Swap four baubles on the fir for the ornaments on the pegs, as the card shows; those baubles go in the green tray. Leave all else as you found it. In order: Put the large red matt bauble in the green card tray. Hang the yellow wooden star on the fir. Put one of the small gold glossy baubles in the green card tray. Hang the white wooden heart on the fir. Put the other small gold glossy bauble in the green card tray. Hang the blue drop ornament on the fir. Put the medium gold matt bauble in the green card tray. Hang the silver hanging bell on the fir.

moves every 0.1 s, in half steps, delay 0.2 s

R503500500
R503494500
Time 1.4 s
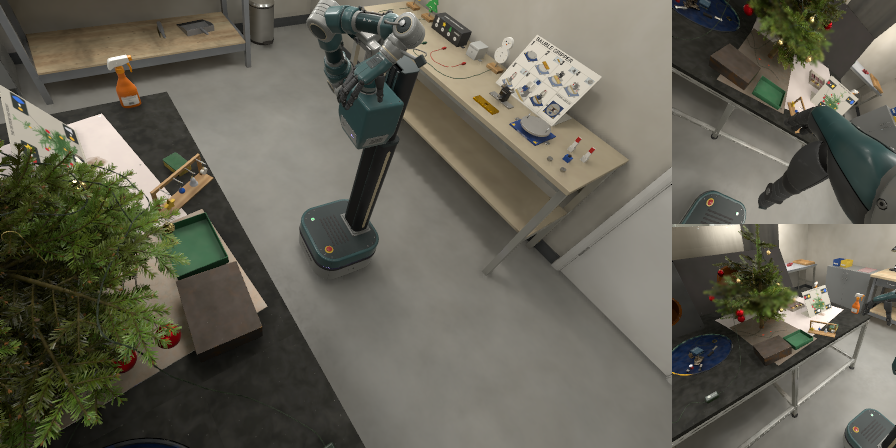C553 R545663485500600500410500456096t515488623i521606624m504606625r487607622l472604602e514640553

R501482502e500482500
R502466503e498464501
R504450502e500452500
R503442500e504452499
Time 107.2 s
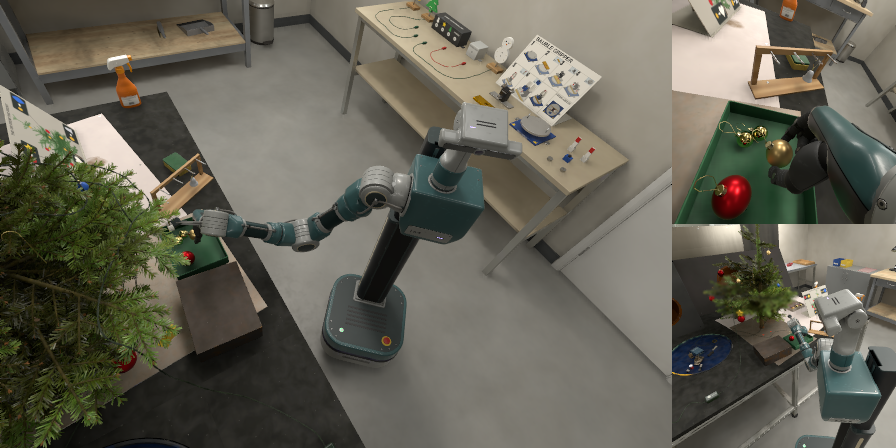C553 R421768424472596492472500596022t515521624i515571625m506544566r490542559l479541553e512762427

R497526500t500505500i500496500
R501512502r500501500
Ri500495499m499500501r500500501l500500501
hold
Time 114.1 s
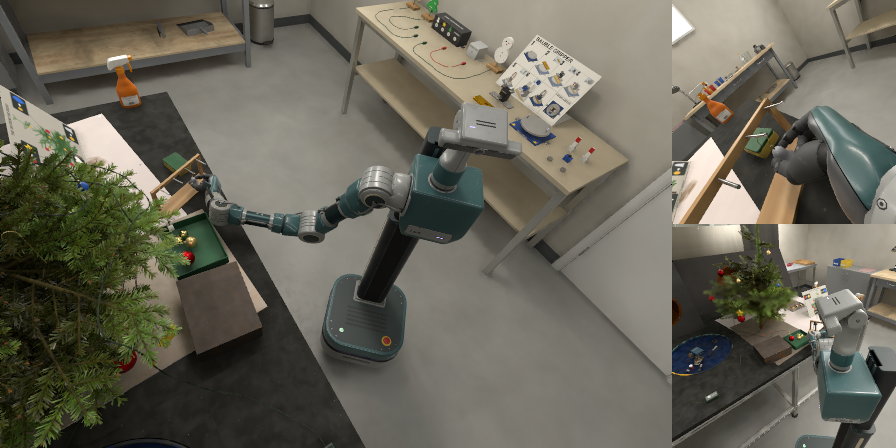C553 R406771486413531539541500591004t515534624i516562626m506544568r490540561l479539555e520765439

R534486481e524512499
R538470480m500501497l500501498e525512496
R535442483500498500500r499501499e518510494
R530420486500492500500e514506504
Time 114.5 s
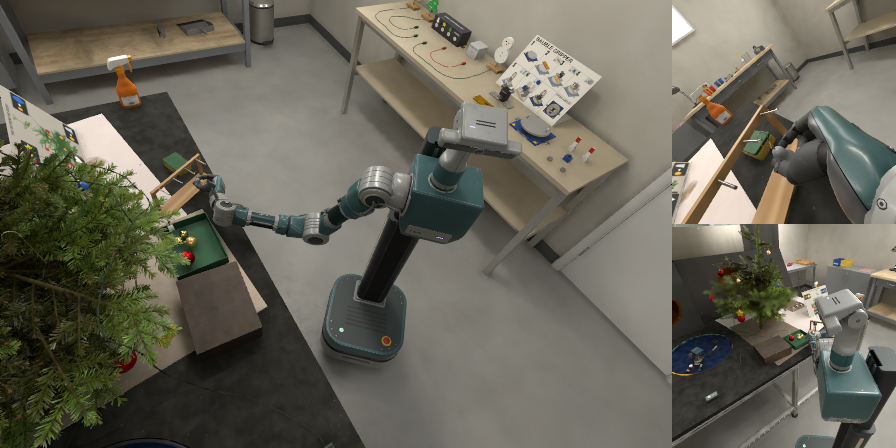C553 R411768483413531539541500591005t515534624i516562626m506544565r490541558l479540553e524767439

R524408491500484500500e511502517
R512408499500474500500r500501499l500501499e510498533
R504414505500466500500e507494545
R498418507500462500500e505488555
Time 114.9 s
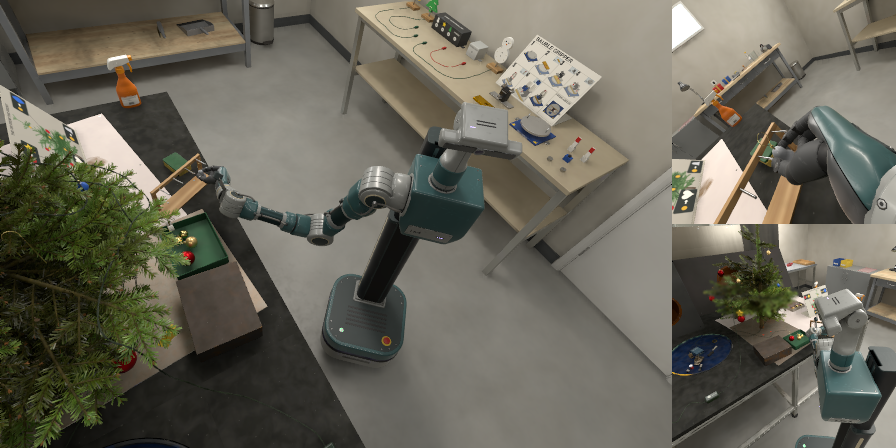C553 R417752480411532532534501594005t515534624i516562626m506545563r490541557l478541551e528769440

R495422504500460500500e503484562
R490426497498460501500e498478562
R488432491498460501500e496474562
R484436482500460503500
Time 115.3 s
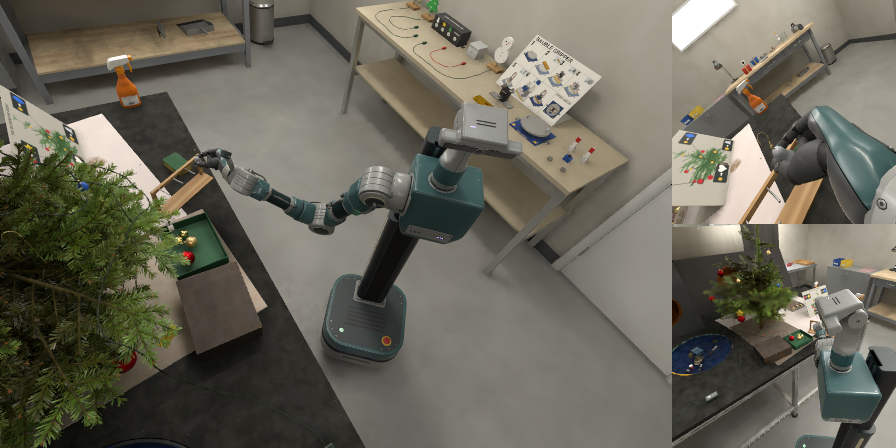C553 R416737480406532510511501599005t515534624i516562626m506545563r490542556l478542551e529767450

R479442473500460503500
R472450464500460503500
R467456458498460501500
R462460451498460501500e473460544
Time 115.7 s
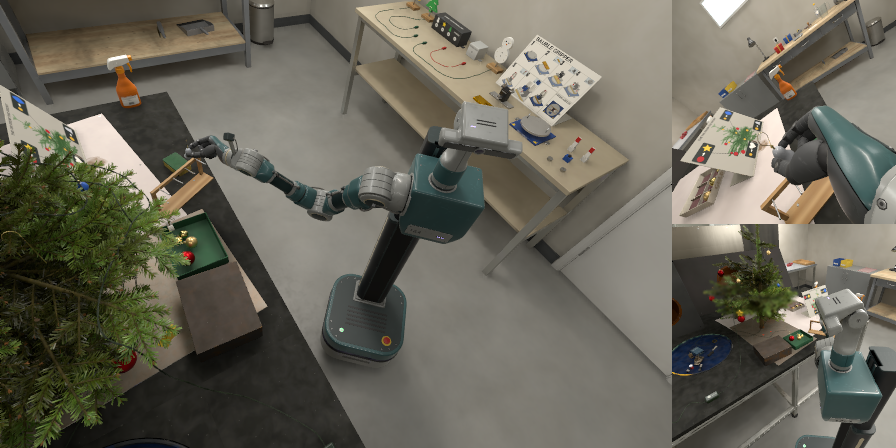C553 R411723475407531480480501598005t515534624i516562626m506545563r490542556l478542551e528762462

R461460447500460503500e471456541
R459464445500460503500e469454535
R458464444500460503500e465452530
R458464444500460503500e461448528
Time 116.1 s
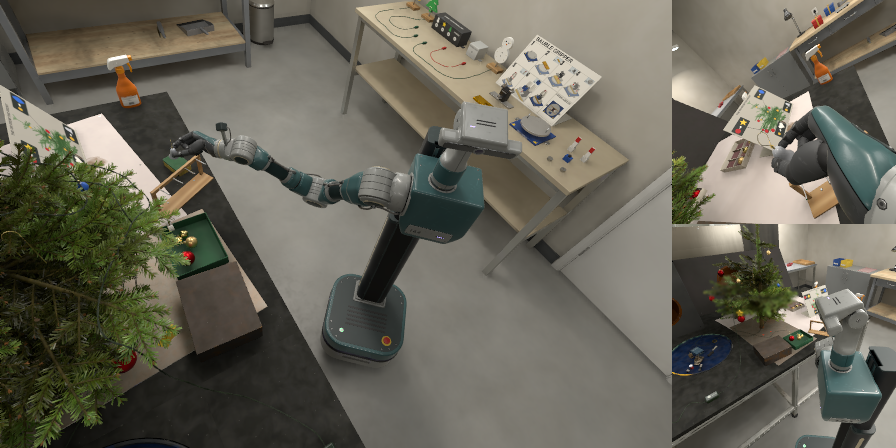C553 R403715464416530455453501588005t515534624i516562626m506545563r490542556l478542551e523754470

R458464444498460504500e459446525
R455464443497460502500
R455464443498462501500
R457472439500462503500
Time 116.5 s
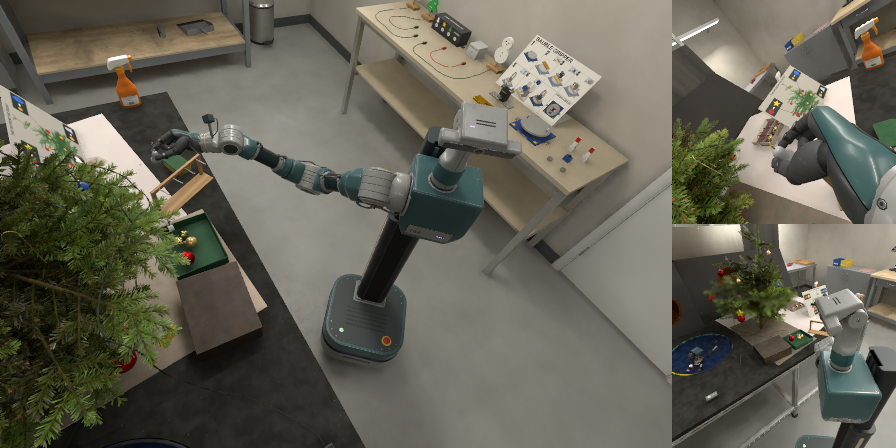C553 R395708452432527432430501571005t515534624i516562626m506545563r490542556l478542551e515744476

R461482434500462503500
R463494430498468501500
R468498431500476500500
R475500443500486500500
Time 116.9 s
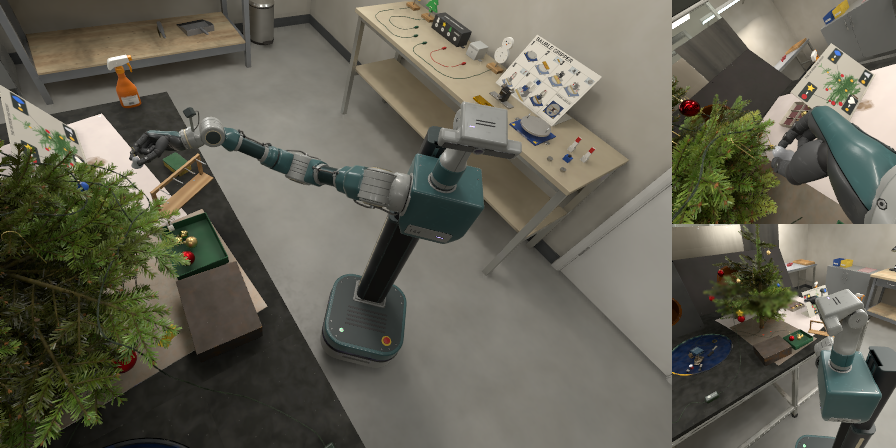C553 R387703439452526416413500550005t515534624i516562626m506545563r490542556l478542551e506733477

R483498460500494500500
R493500478
hold
hold
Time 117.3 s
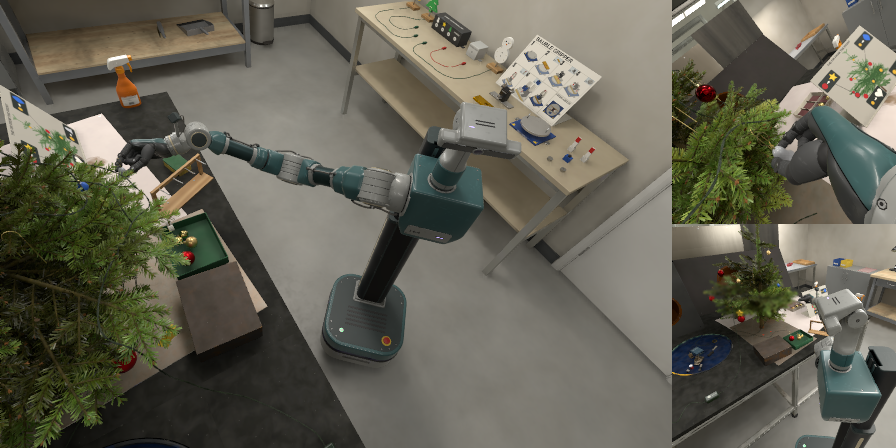C553 R382703429460526412409501542005t515534624i516562626m506545563r490542556l478542551e499728472

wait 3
R503500498
R505500496
hold
R503498498
hold
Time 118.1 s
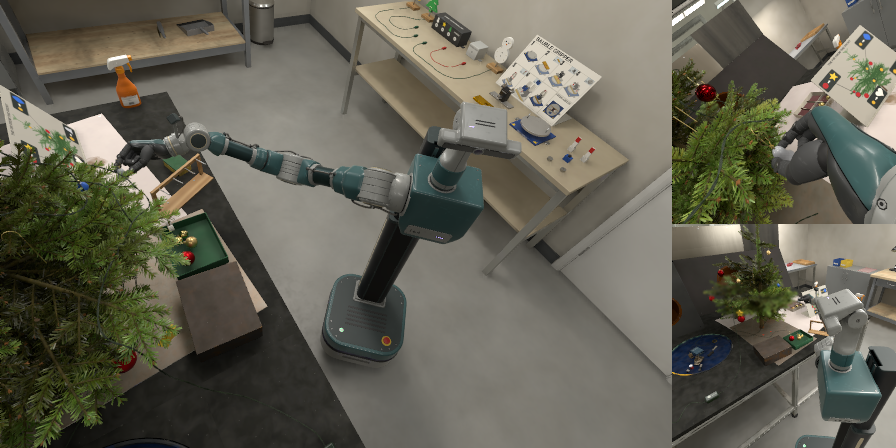C553 R382704428460526412409501542005t515534624i516562626m506545563r490542556l478542551e498728471

R502498496i502487496r500501500
R501494489
R500492480e492490496
R499492476500498503500e491490495
R497496474
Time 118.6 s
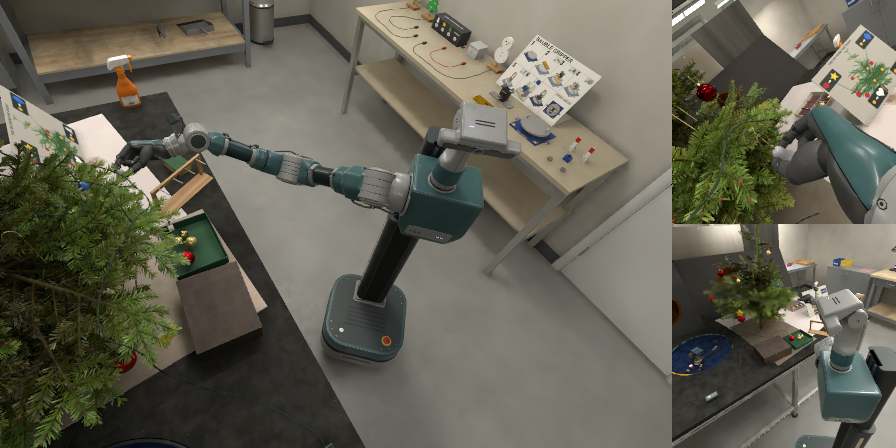C553 R381703427460526412409501542005t515534624i516562626m506545563r490543556l478542551e498728471

R494496477
R493498475
R494498477
R494498477
